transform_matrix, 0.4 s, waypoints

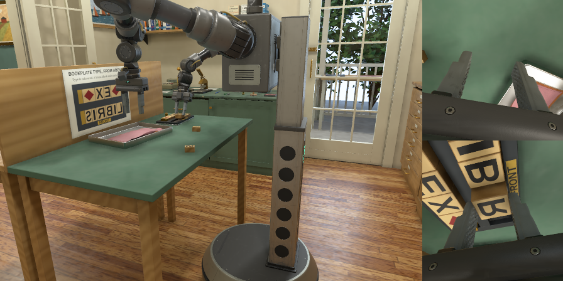R 540 -297 50, 2 37 -93, -100 3 -1, 39. L 431 320 182, 0 0 -100, 100 1 0, 51. Base. Camera -217 1265 384, 33 -90 -28, -94 -34 -1
right matrix: -0.030 -0.999 0.019 0.540 -0.927 0.035 0.374 -0.297 -0.374 -0.006 -0.927 0.050; gripper: 0.039
left matrix: -0.007 1.000 0.003 0.431 1.000 0.007 0.002 0.320 0.002 0.003 -1.000 0.182; gripper: 0.051
base: 0.000 0.000 0.000

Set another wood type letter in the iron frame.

right matrix: -0.040 -0.999 0.023 0.540 -0.927 0.046 0.373 -0.297 -0.374 -0.007 -0.927 0.038; gripper: 0.037
left matrix: -0.007 1.000 0.003 0.430 1.000 0.007 0.002 0.320 0.002 0.003 -1.000 0.182
base: 0.000 0.000 -0.001
